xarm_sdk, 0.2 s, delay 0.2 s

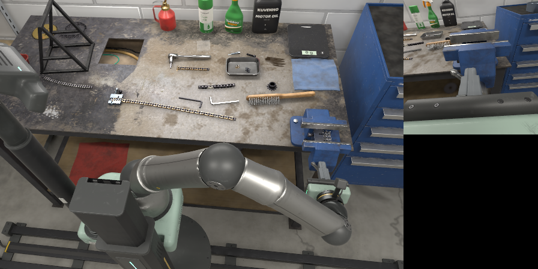R 129 -551 98, 96 -2 -26, -2 -100 1, 0. Base. Camera -382 -278 977, 56 10 -82, 11 -99 -4
arm.set_servo_cartesian([129.2, -551.4, 97.9, 178.2, -74.8, 0.9])
arm.set_gripper_position(0)
base.move(0.0, 0.0, 0.0)

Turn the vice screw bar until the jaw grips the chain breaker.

arm.set_servo_cartesian([130.8, -532.4, 10.6, 180.0, -75.1, -0.1])
arm.set_gripper_position(2)
base.move(0.0, 0.2, 0.0)
